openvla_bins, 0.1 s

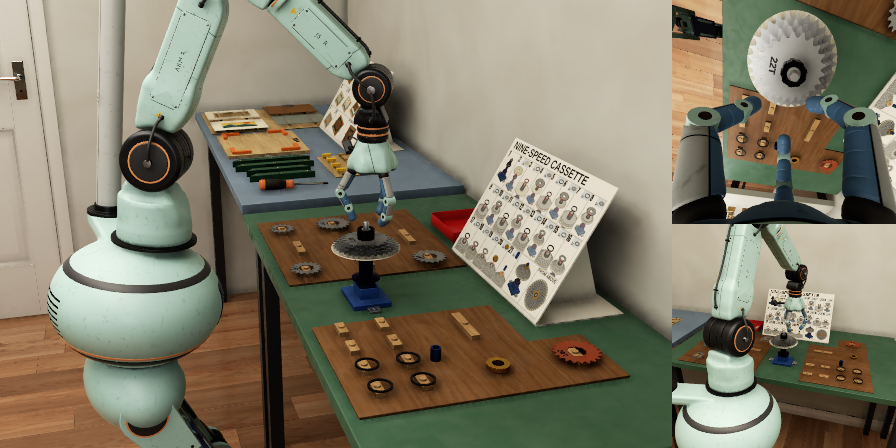R 70 -19 1619, 0 94 35, 100 -1 1, 57, tips 0 -37 146, 32 18 146, -31 18 146. Base. Camera 718, -1 -94 -33

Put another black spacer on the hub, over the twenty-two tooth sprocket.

130 135 120 127 116 123 89 128 128 128 128 128 128 128 128 128 128 128 128
